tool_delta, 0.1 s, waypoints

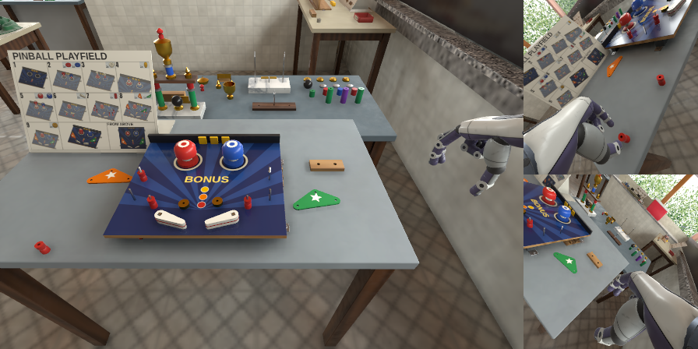R 352 321 338, 0 100 0, -32 0 95, 67, tips 15 5 125, 24 88 126, 6 88 125, -10 40 66, -21 39 60. L -655 460 314, 0 100 0, -50 0 -87, 15, tips 15 -26 124, 15 -68 126, 7 -43 74, -10 -40 66, -21 -39 60. Base. Head -13 44. Camera 1328, 0 70 72, 100 0 0

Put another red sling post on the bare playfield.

R500501501500500498501t500500500i500501500m500501501r500500500l500500499 L500500535500500500501t500500500i500500500m500500500r500500499l501500500 B500500499 E499500
